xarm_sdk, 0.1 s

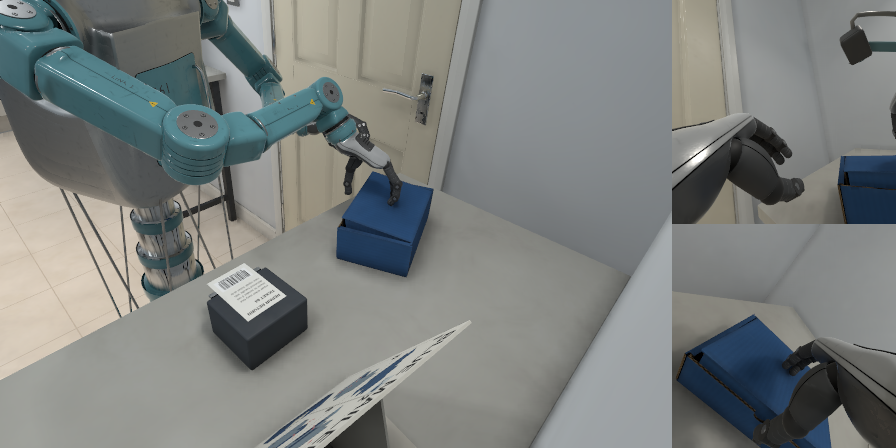R 557 16 102, 4 -1 -100, 100 -9 4, 83, tips 15 -1 124, 21 97 125, 4 97 125. L 485 190 125, 78 -26 -57, -61 -52 -60, 32, tips 15 -24 124, 21 -70 125, 4 -71 126. Base. Camera 678 -734 555, -20 79 -58, 96 27 3
right.set_servo_cartesian([556.6, 16.5, 102.2, 177.9, 0.1, 84.9])
right.set_gripper_position(735)
right.move_thumb(14.7, -1.2, 123.8)
right.move_index(21.0, 97.1, 125.0)
right.move_middle(4.1, 96.5, 124.6)
left.set_servo_cartesian([485.2, 190.1, 125.3, -133.5, -34.1, -80.5])
left.set_gripper_position(280)
left.move_thumb(15.1, -23.6, 124.3)
left.move_index(20.8, -69.9, 125.4)
left.move_middle(4.5, -70.6, 125.6)
base.move(0.0, 0.0, 0.0)

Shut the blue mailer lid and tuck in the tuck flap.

right.set_servo_cartesian([555.1, 16.1, 92.2, 179.8, 0.1, 84.8])
right.set_gripper_position(740)
right.move_thumb(14.7, -1.8, 123.8)
right.move_index(21.3, 94.7, 125.0)
right.move_middle(4.2, 99.1, 124.8)
left.set_servo_cartesian([485.9, 189.8, 125.1, -133.6, -34.1, -80.5])
left.set_gripper_position(279)
left.move_thumb(15.0, -23.7, 124.3)
left.move_index(20.8, -70.3, 125.6)
left.move_middle(4.4, -71.3, 125.5)
base.move(0.1, 0.0, 0.0)
